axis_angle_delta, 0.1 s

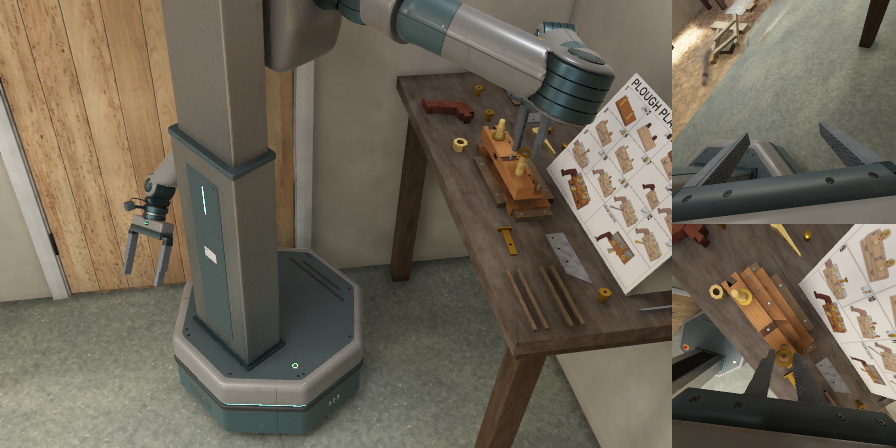R 342 -494 953, 0 0 -100, 18 -98 0, 33. L -256 251 392, -56 -31 -77, -17 95 -26, 128. Base. Camera -848 -1064 1845, 53 51 -67, 71 -70 3

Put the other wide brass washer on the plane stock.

right position: 0.1 0.1 -1.0; rotation: 0.03 0.99 -0.11 0.1; gripper: 2.3
left position: 0.0 0.0 0.0; rotation: -0.85 0.53 0.03 0.1
base: 0.0 0.0 0.0
